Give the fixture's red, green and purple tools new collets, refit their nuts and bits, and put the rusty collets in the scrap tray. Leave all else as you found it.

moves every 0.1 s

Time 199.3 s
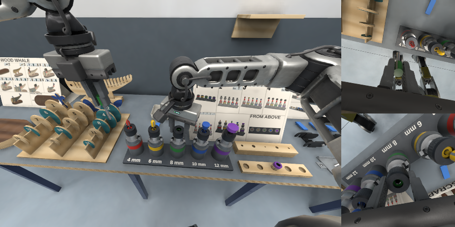C542 R506586316501600501411500545040e578530313 L452552314500600500600500494015e395510271

R500499499499556501500e499496499
R500499500499552500500
R499499500499533500500
R500499499500513500500
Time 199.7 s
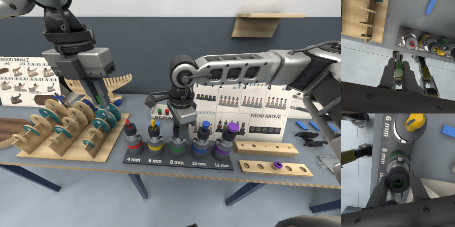C542 R506585316501600500469500595040e578528313 L452552314500600500600500494015e396510271

R500499499
hold
R500499500500499500514
hold
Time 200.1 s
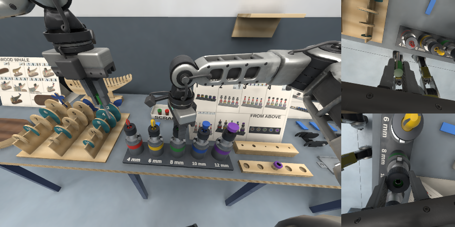C542 R506585316501600500471500596052e578528313 L452552314500600500600500494015e396510271

hold
R500500500
R500500500500497500500
R500500500500477500500
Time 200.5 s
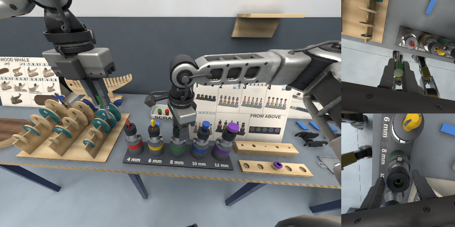C542 R506585316500600500469500595054e578528313 L452552314500600500600500494015e396510271

R500500500500456500500
R500500500500445500500
R500500500500443500500e501502500
R500500500500443500500
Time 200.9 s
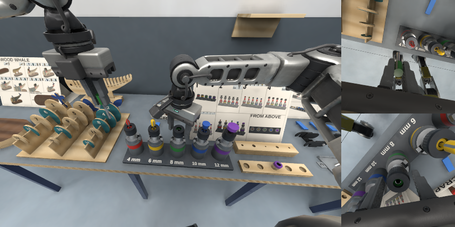C542 R506585316500600500413500550054e578529313 L452552314500600500600500494015e396510271

R500500500500443500500
R500500500500443500500
R500500500500443500500
R500500500500443500500e499499500
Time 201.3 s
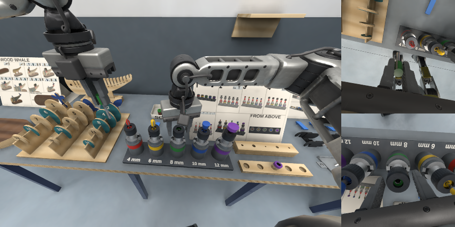C542 R506585316500600500405500469054e578531313 L452552314500600500600500494015e395510271

R500501500501443500500
R500500500501443500500
R500500499500443500500
R500500500500444500500
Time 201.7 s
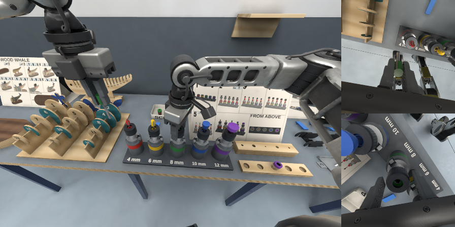C542 R506585316500600500459500409054e578531313 L452552314500600500600500494015e395510271

R500500500500444500500
R500500500500443500500
R500500500500443500500e500500500
R500500500501443500500
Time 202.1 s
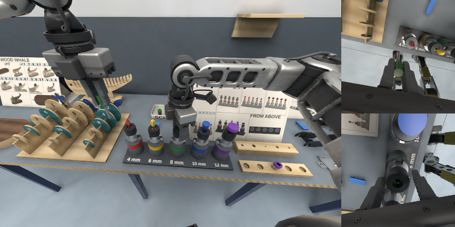C542 R506585316500600500540500408054e578533313 L452552314500600500600500494015e395510271

R500500500501443500500
R500500500500443500500
R500500500500443499500
R500500500500443500500
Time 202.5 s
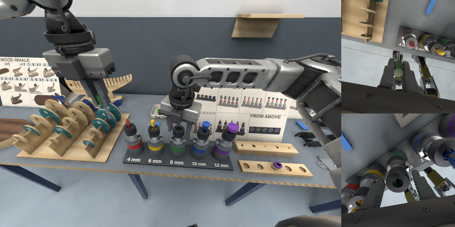C542 R506585316500600500591500459054e578534313 L452552314500600500600500494015e395510271

R500500500500443500500e499500500
R501500500500443500500
R500500500500443500500
R500500500500443500500
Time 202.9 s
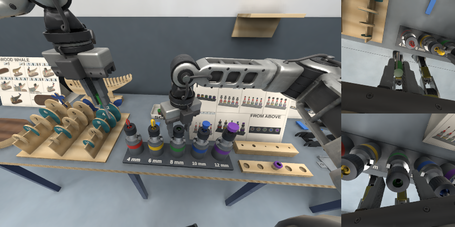C542 R506585316500600500587500549054e578534313 L452551314500600500600500494015e396510271

R500500500501444500500
R500500500501449500500e499498500
R500500500500458500500
R500500500500475500500
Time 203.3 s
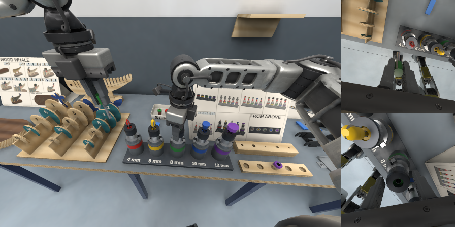C542 R506585316500600500531500595054e578535314 L452552314500600500600500494015e396510271

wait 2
R500500500500500500460
R500500500500500500460
R500500500500500500460
hold
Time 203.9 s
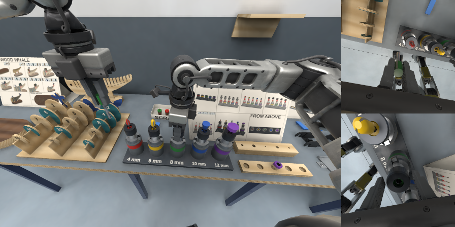C542 R506585316500600500523500597054e578535313 L452552314500600500600500494015e395510271

hold
R500500500500500500460
R500500500500504500500
R500500500500523500500
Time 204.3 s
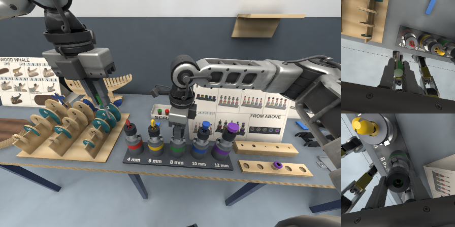C542 R506585316500600500524500597041e578535313 L452552314500600500600500494015e396510271

R500500500500544500500
R500500500500554500500
R500500500500555500500
R500500500500556500500e498496500
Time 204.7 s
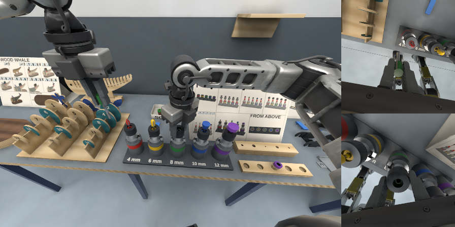C542 R506585316500600500582500557041e578535313 L452552314500600500600500494015e396510271

R500500500500556500500
R500500500500556500500
R500500500499556500500
R500500500499556500500
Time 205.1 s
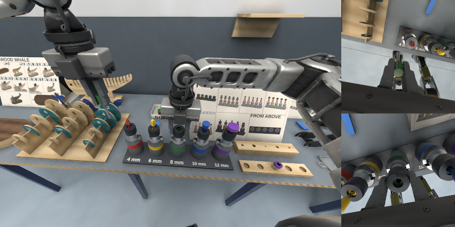C542 R506585316500600500598500478041e578534313 L452551314500600500600500494015e396510271

R500500500500556500500e500497500
R500500500500556500500
R500500500500556500500
R501500500500556500500e502495499
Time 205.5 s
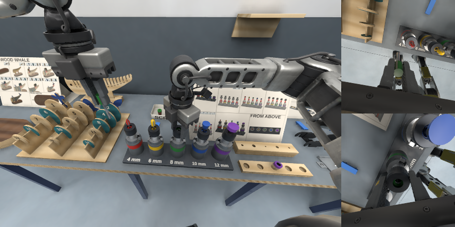C542 R506585316500600500559500419041e578533313 L452552314500600500600500494015e396510271

R501500500500555500500
R501500499500556500500
R500500499500556500500
R500500499499556500500
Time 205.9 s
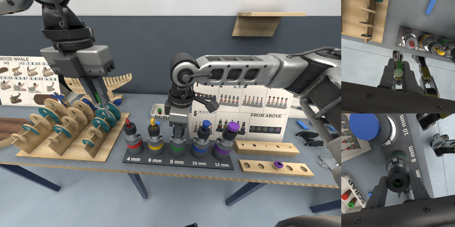C542 R506584316500600501481501402041e578531313 L452551314500600500600500494015e396509271

R500500499499556500500
R500500499500556501500
R500500499500555501500
R500500499499555500500e500495500
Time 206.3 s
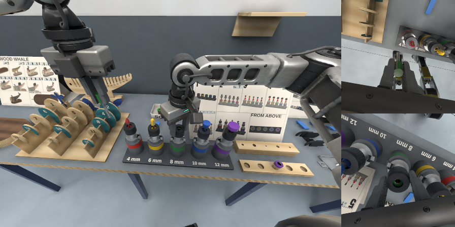C542 R506585316500600501411500455041e578530313 L452551314500600500600500494015e396509271

R500500499499556500500
R500500499500556500500
R500500499500556501500
R500500499500556501500
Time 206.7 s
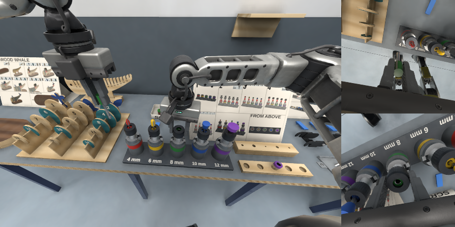C542 R506585316500600500406500535041e578530313 L452552314500600500600500494015e396510271

R500500499500556501500
R500500499499556500500e499496500
R500500500499552500500
R500500500500533500500
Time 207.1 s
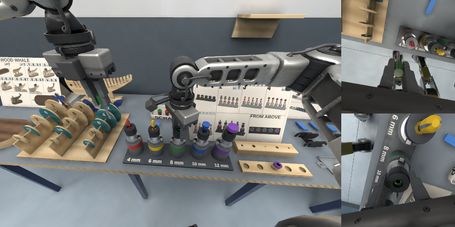C542 R506586316500600500452500588041e578529313 L452552314500600500600500494015e395510271

R500500499500513500500
hold
hold
R500500500500499500513
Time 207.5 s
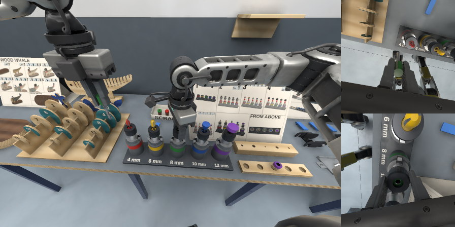C542 R506586316500600500470500596041e578529313 L452552314500600500600500494015e395510271

hold
hold
R500500500
R500500500500496500500
